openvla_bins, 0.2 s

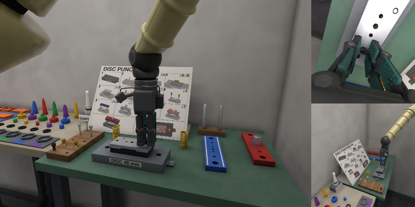R -26 101 566, 0 97 24, 14 -24 96, 19. Base. Camera 1114, 0 -97 -24

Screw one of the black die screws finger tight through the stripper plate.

128 128 128 128 46 107 43 128 128 128
